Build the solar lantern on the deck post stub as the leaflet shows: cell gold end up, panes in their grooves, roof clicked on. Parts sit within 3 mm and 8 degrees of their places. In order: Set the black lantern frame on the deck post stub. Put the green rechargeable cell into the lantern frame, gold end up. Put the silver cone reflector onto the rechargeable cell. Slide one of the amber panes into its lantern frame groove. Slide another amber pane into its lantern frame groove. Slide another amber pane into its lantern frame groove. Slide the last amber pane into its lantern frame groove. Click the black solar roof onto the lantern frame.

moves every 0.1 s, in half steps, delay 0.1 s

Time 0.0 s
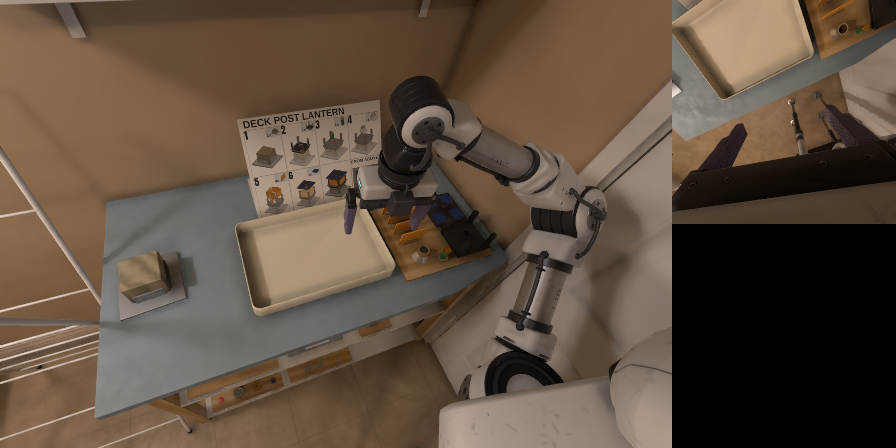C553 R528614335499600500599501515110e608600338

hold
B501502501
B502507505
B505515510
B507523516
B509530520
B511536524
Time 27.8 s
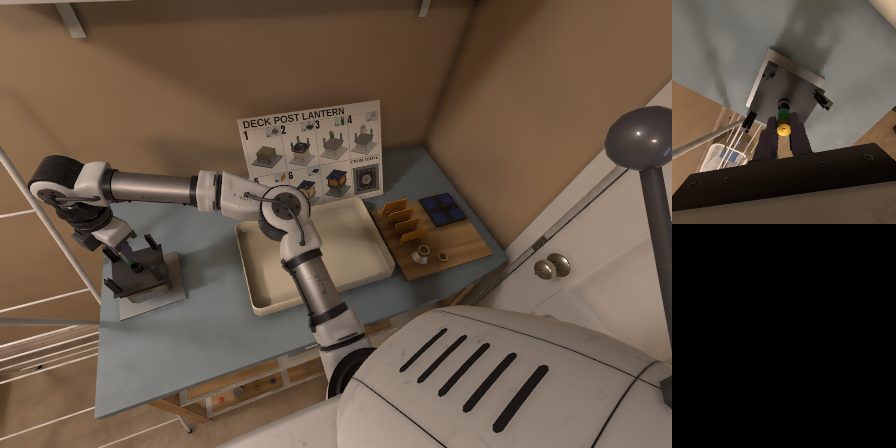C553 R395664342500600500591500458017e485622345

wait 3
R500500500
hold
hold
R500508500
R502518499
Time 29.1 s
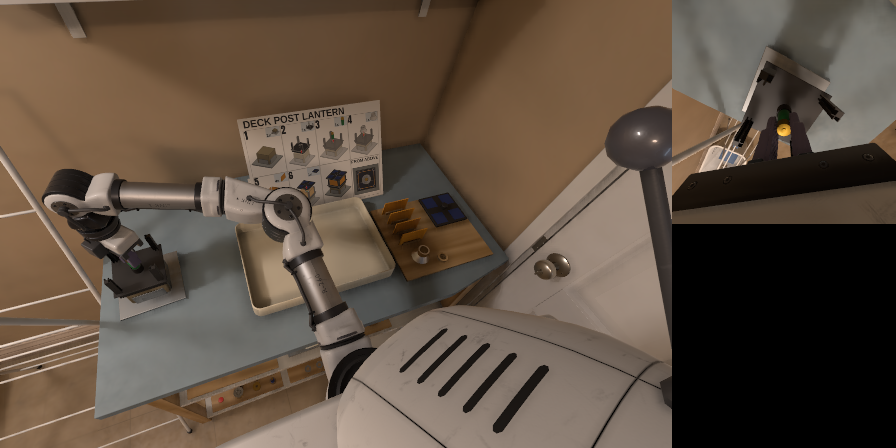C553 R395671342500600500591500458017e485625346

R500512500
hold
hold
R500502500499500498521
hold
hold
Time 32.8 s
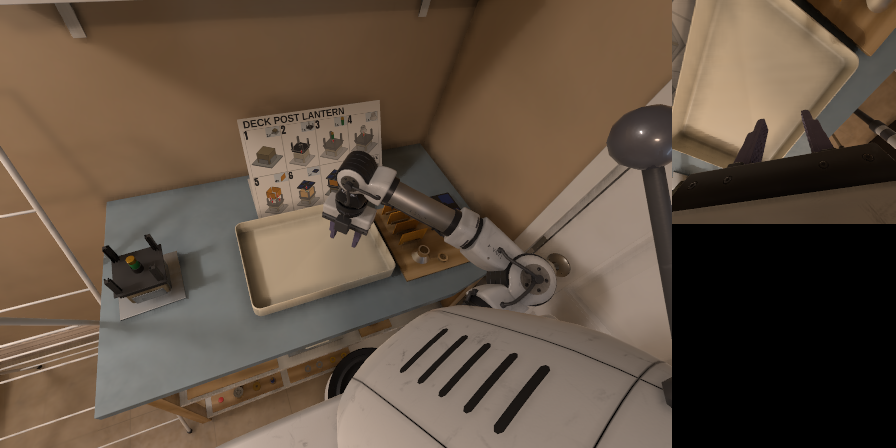C553 R524667364500600500591500458048e598627314

R618512520e541508425
R618514519e534496424
R618512520e528500432
R618512520
R618516520
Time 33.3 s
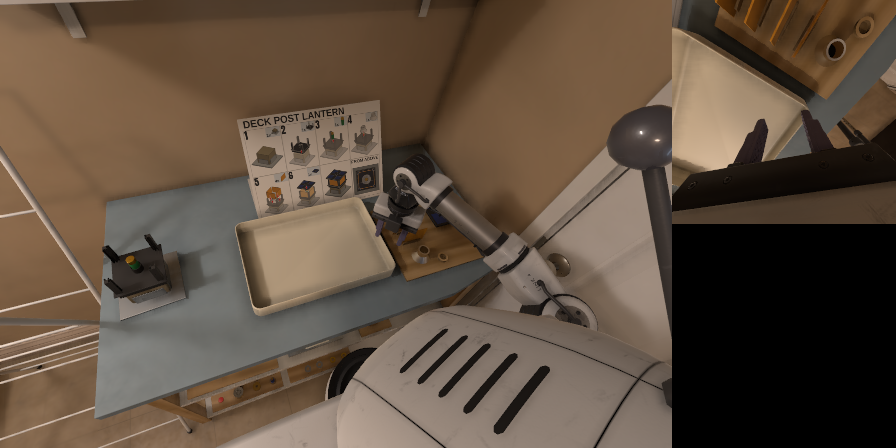C553 R553670369500600500591501458048e607629297

R616520519e514508457
R602524516e507490461
R584528514e505494473
R555540510e507514485
R530552506500500500500e507524495
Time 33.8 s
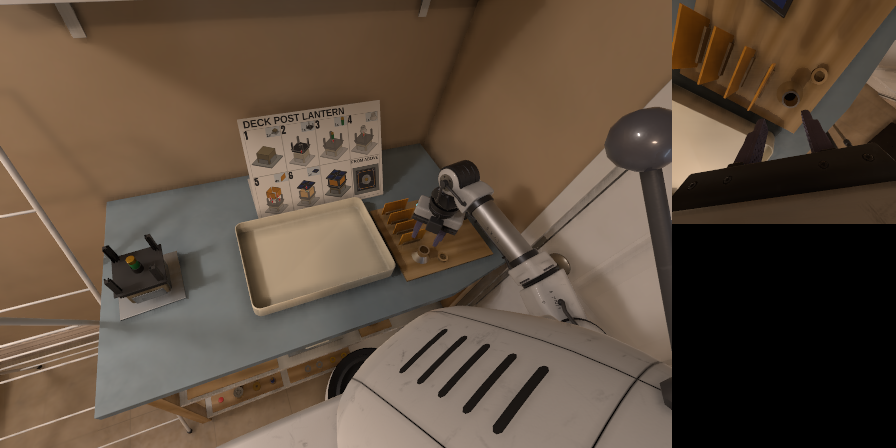C553 R577677373500600500591500458048e609631289

R511546502e506522498
R503530501
R500514500
hold
hold
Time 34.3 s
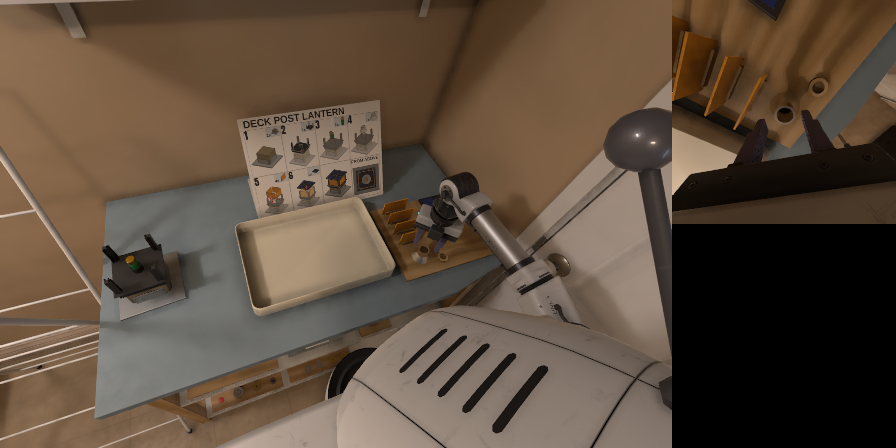C553 R578684373500600500591500458048e610635288

hold
R499520498
R501538497
R501542497
R500530500
R500518500
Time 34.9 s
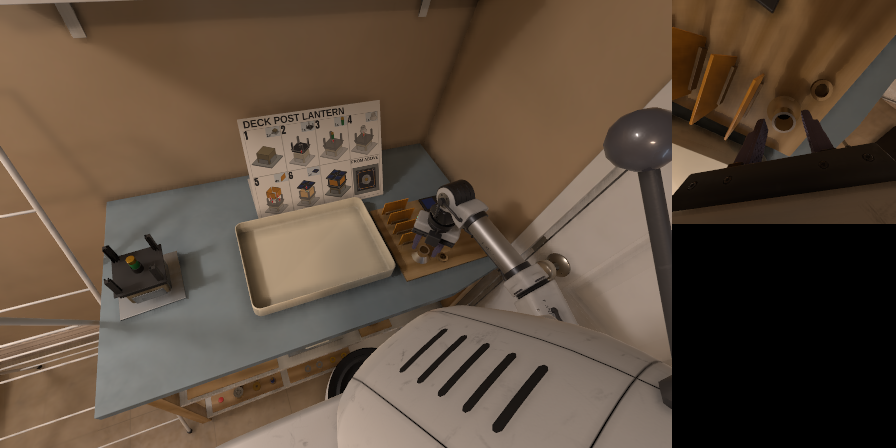C553 R578691373500600500591500458048e611638288

hold
hold
R498498501500500500460
R498498501500500500460
R500500500500500500460
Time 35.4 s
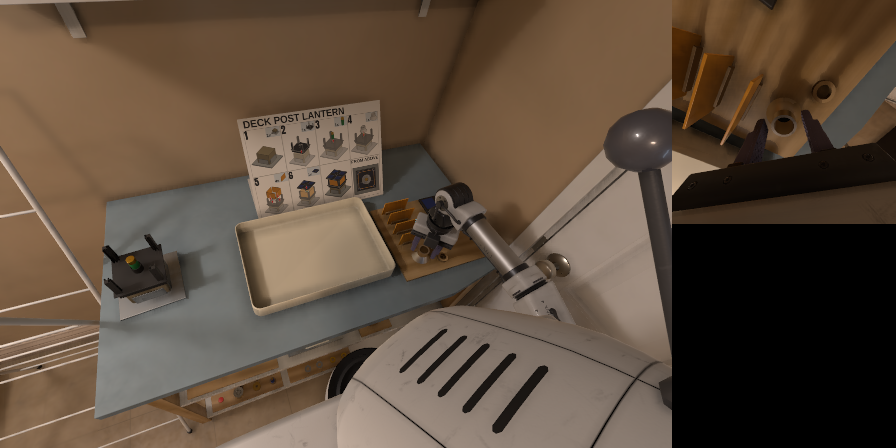C553 R578692373500600500591500458041e611638288

R500500500500500500460
hold
R500500500
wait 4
R498472501
R493444498
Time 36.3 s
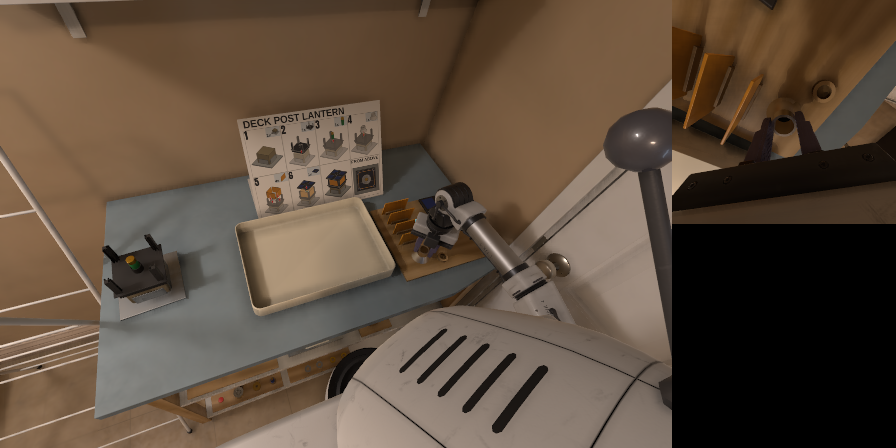C553 R578690373500600500591500458031e611638288

R466424493
R434426488
R405440484
R391458482
R384472481
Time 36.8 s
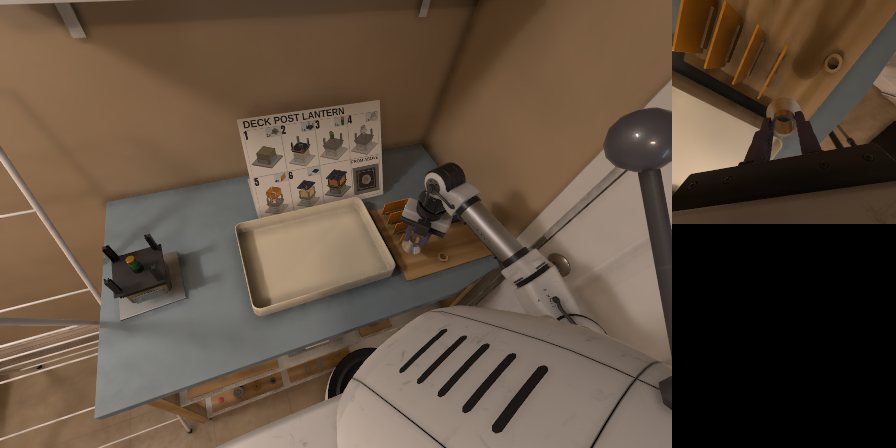C553 R561674370500600500591500458031e607628293

R382478481
R382480480
R382482480e464462554
R384482481
R382480481e457480569
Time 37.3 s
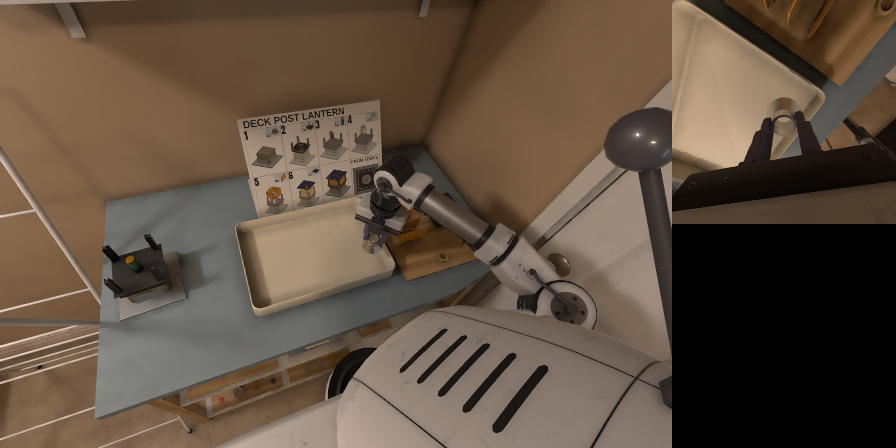C553 R532669365500600500591500458031e600619305

R382480481e453498581
R382482481500500500500e444490580
R382482481e437492583
R382480481e430498583
R382480481e422492578
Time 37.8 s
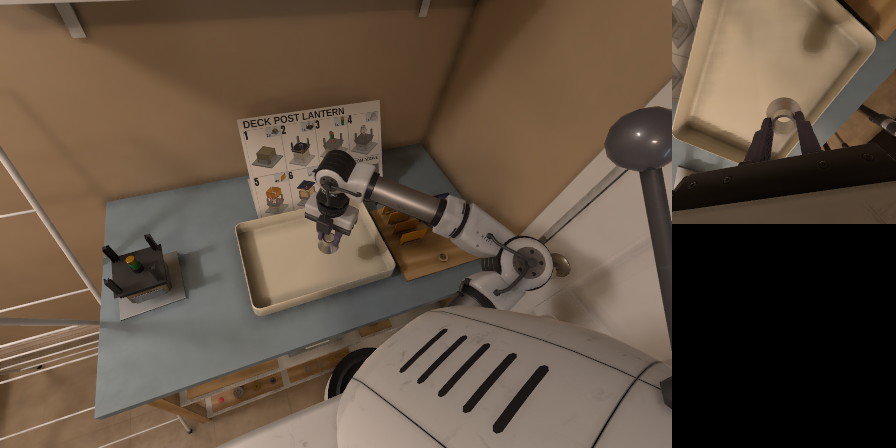C553 R502664360501600500591500458031e585618326

R382482481e414492574
R382480480e408498574
R382482480e402492564
R382480481501500502500e396498560
R382480481e390504555
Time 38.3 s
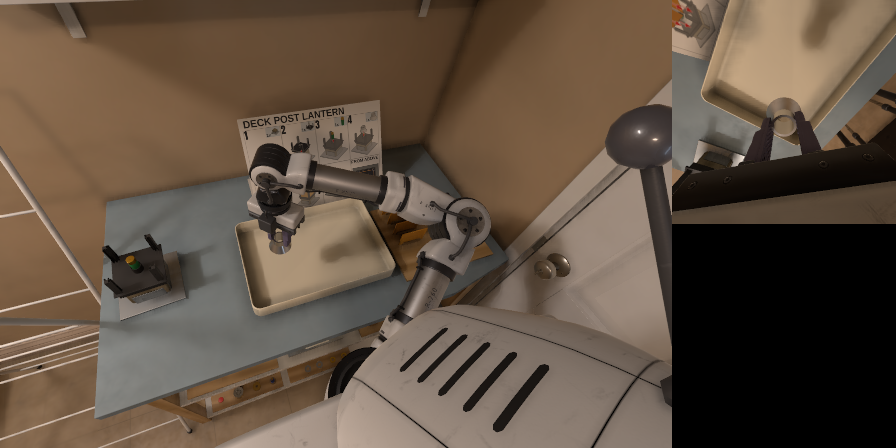C553 R473659355501600500591499458031e561615343

R382482481e387502546
R380482482e384484528
R382480481
R382480481
R382480481e378508515
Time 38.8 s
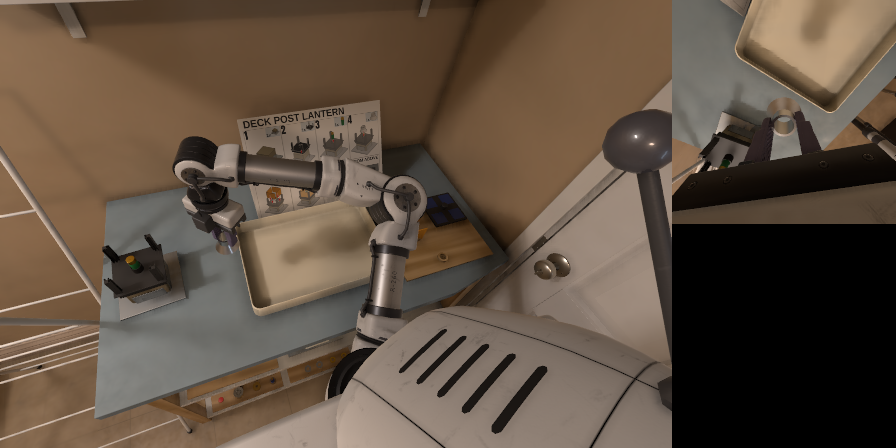C553 R443654350500600500591500458031e532613350

R380482482e376516510
R380484480
R382482481
R382482480
R385488483
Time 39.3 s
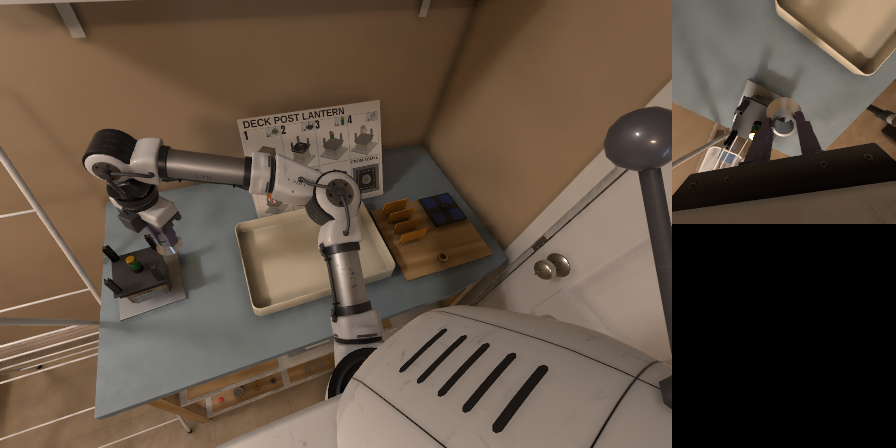C553 R413650345500600499591499458031e501614348

R396498485
R414510487
R446532492
R474550499
R494546502
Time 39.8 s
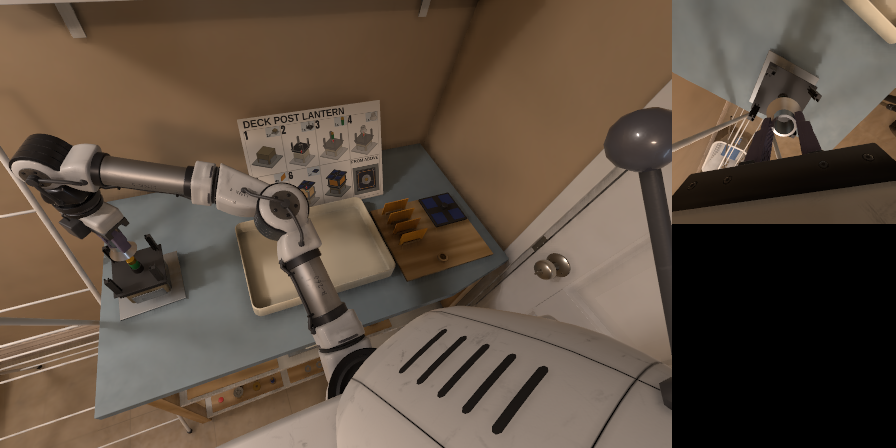C553 R395655342500600500591500458031e483618342

R501530502
R500512500
hold
R500502500
hold
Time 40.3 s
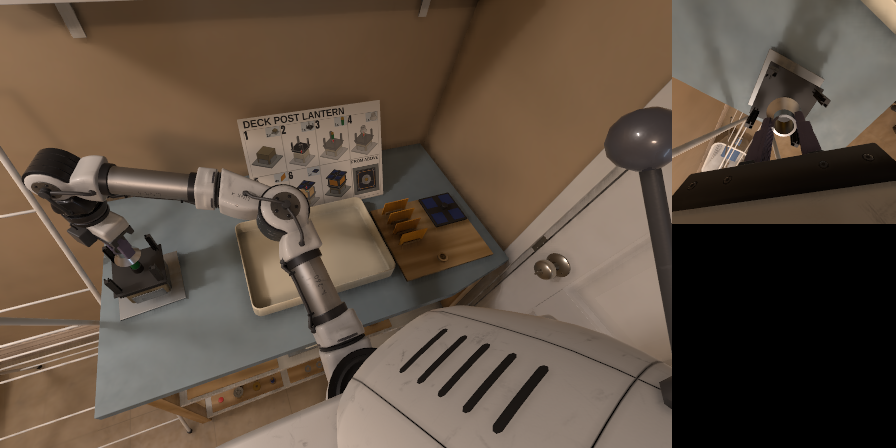C553 R395659342500600500591500458031e484619344

hold
hold
R502510499
R501524497499500498500
R502542499
R499550498
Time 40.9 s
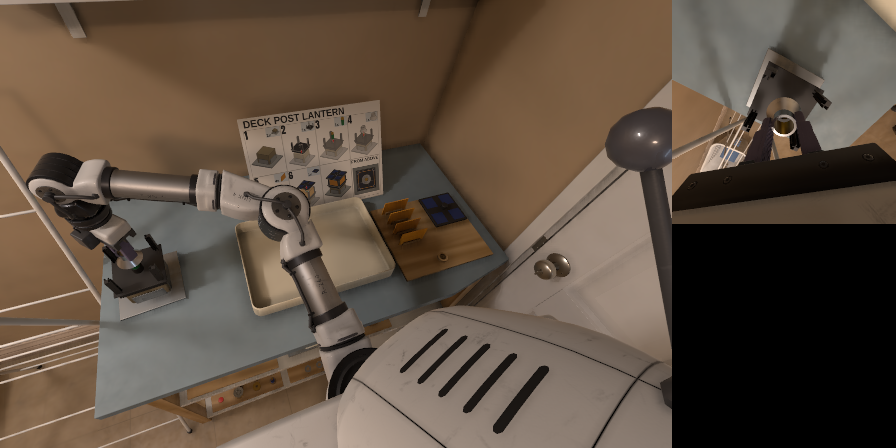C553 R395663342501600500591499458031e484621345

R500544500
R502532499
R500526500
R500524500
R500520500
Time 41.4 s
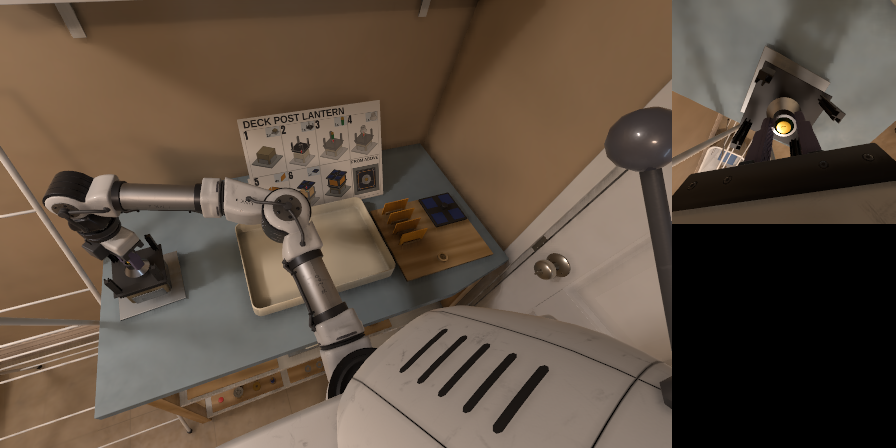C553 R395672342501600500591499458031e485625346

R501512502
hold
hold
R500504500500500500517
hold
hold
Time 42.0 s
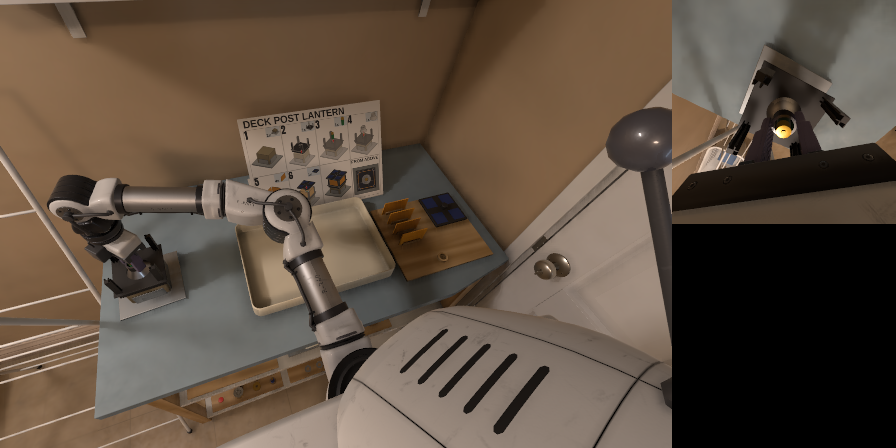C553 R395673342500600500591500458031e486626347

hold
hold
hold
hold
hold
R500472500
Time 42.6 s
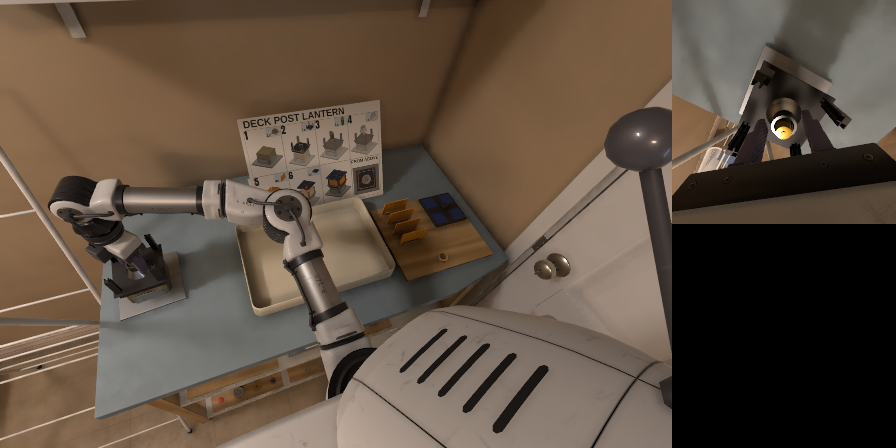C553 R395674342500600500591500458048e485626347

R503442501500502500470
R519412506500506500500
R542406510500510500500
R573424520500512500500
R596454524500514500500
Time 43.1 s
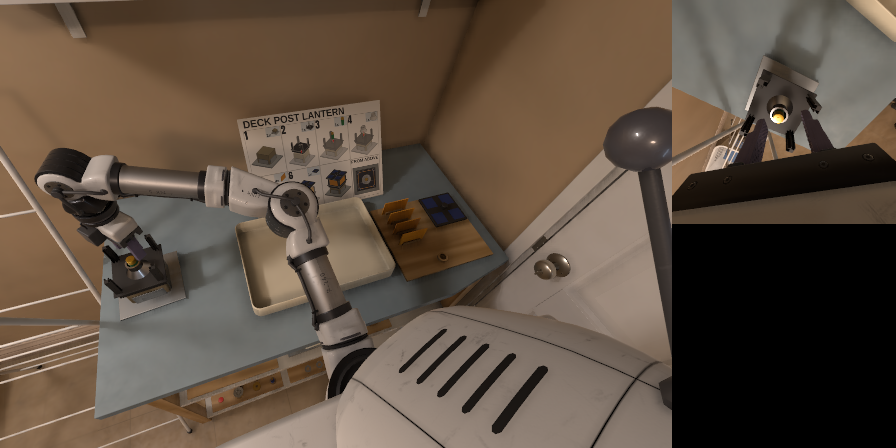C553 R403655344500600500588500453034e492617346

R612484527499514498500
R617500527499514498500
R619510527499514498500
R619512529500516500500
R617512529500516500500
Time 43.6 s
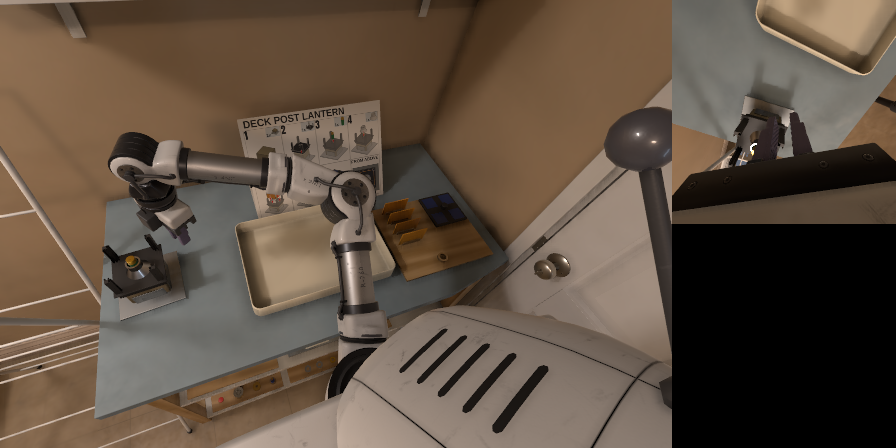C553 R431654351500600500582500442018e520615352

R617512529499514498500
R617514527497514499500
R617514527498514501500
R619512529500514500500
R617512529499514498500
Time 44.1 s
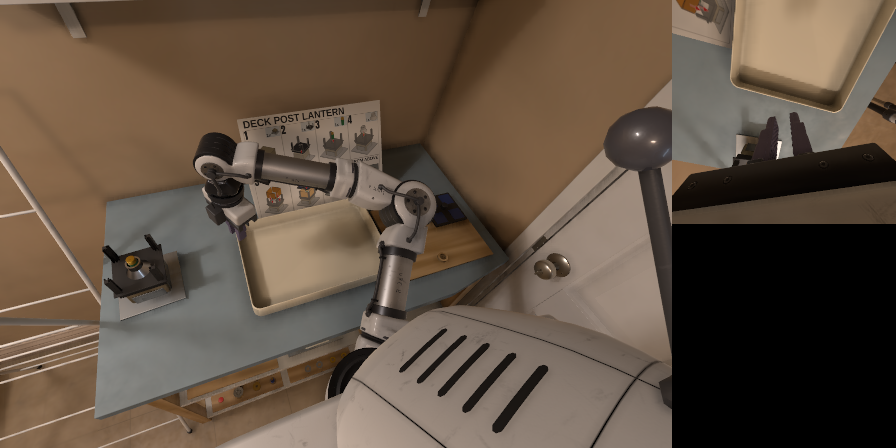C553 R461657358499600500574501432018e549618349

R617512527499516498500e603512462
R617512527499516498500
R617510527500514500500
R617512527500514500500
R617512529499514498500
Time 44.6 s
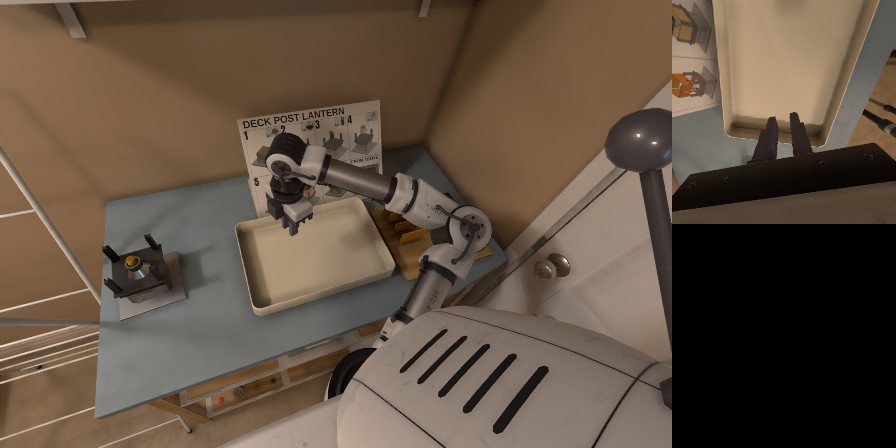C553 R490660365499600500564501424018e574623338

R617512527499514498500e577518442
R615510528499514498500e572494429
R615512528500514500500e566490425
R615510530500516500500
R617512529500516500500
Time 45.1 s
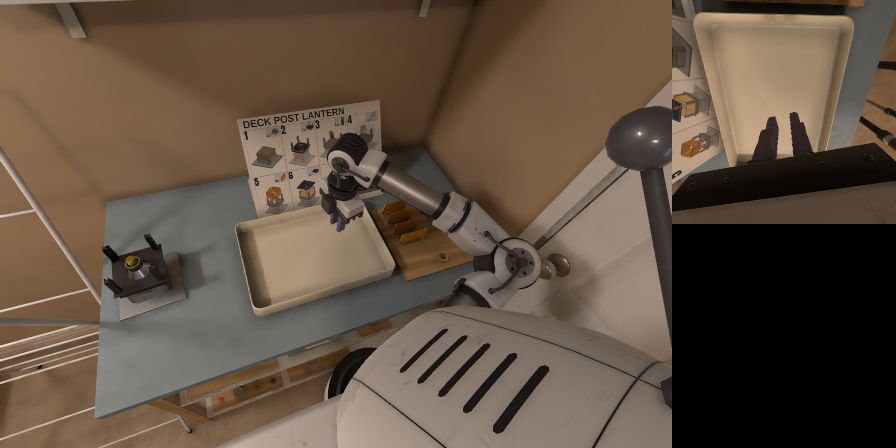C553 R519663372499600500554501416018e592625322

R617512527499514498500
R615512528499514498500e535490438
R615512528499514498500e529484440
R617510527502514499500e526496448
R615514528500514500500e524516461
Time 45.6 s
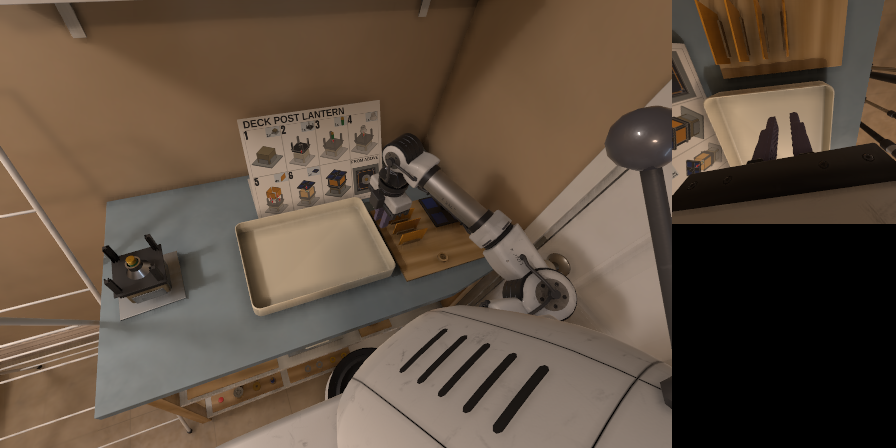C553 R548666379500600500544500410018e601626308

R613518529500514500500
R601522525500514500500
R582528521502512499500
R554542514
R529550509
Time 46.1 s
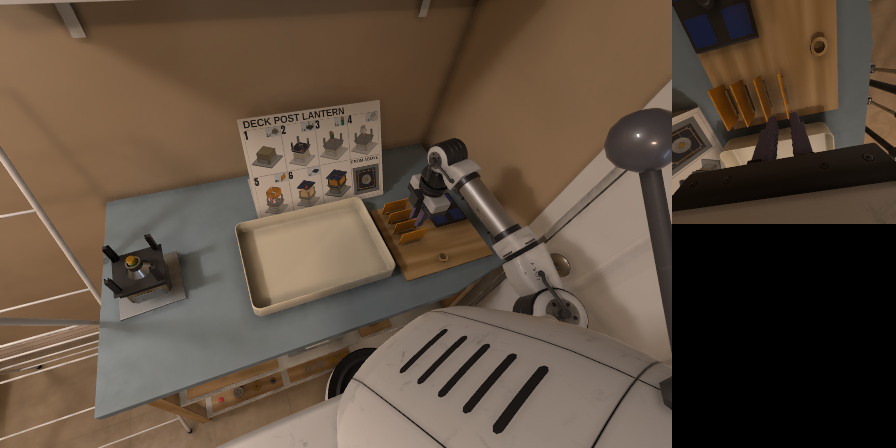C553 R571673385499600500534501406018e605631302

R510546503
R502530499
R500514500
hold
hold
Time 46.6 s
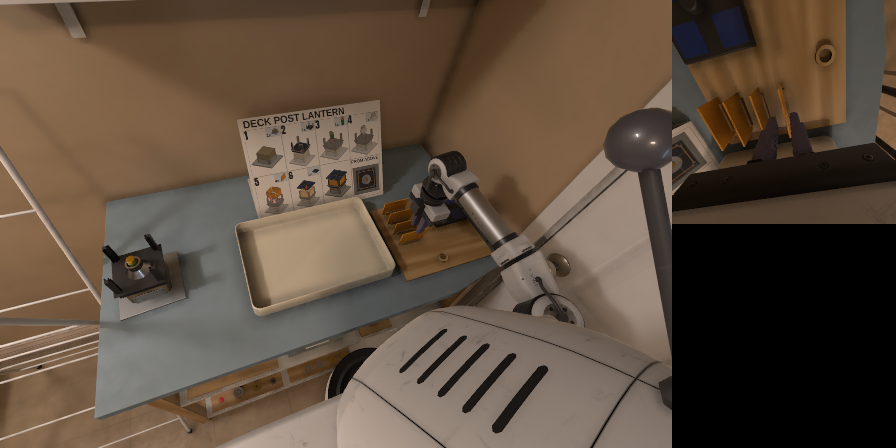C553 R572680385500600500534501406018e606635302

R500500500
hold
R499514498
R501538497499502498500
R501550497
R501542497
R500526500
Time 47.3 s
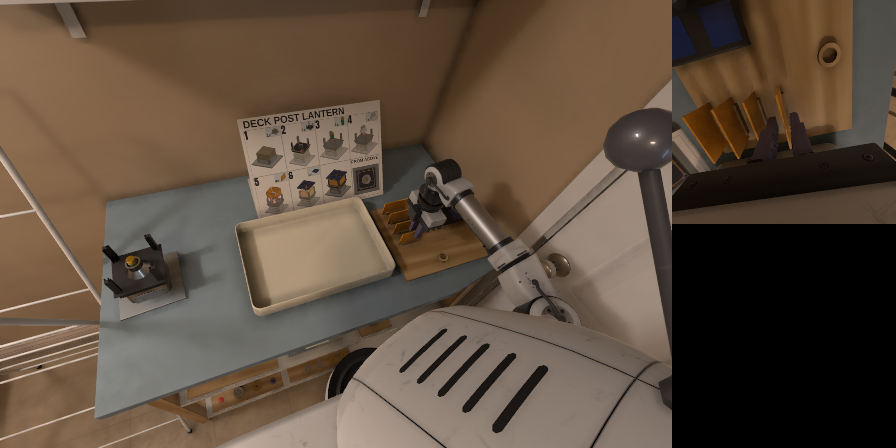C553 R572687385500600500533500406018e607638301

R500512500
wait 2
R500498500500500500482
hold
R500500500
hold
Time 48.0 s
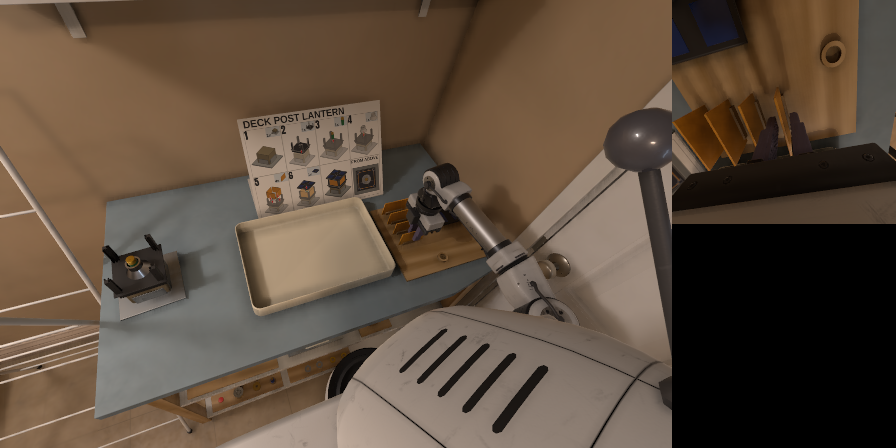C553 R572689385500600500533500406018e607639301

hold
hold
hold
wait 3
R500472500
R496442500
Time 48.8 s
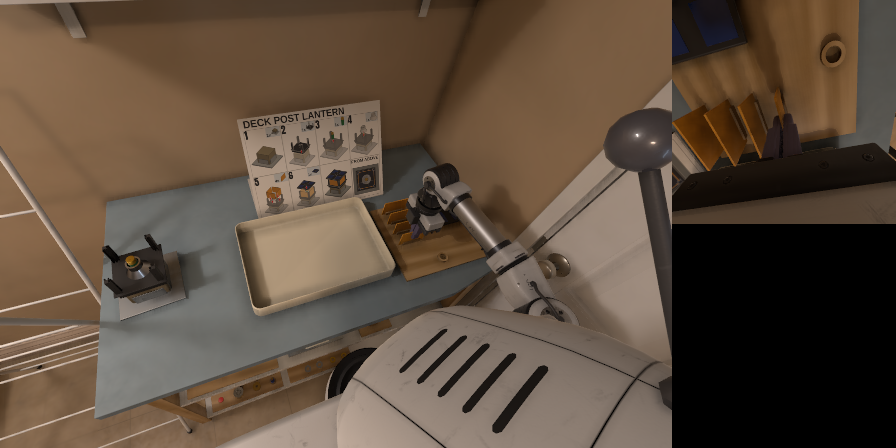C553 R572688385500600500533500406002e607638301

R473416495
R443416489500498500500
R413432485
R395452481499498498500
R386468480
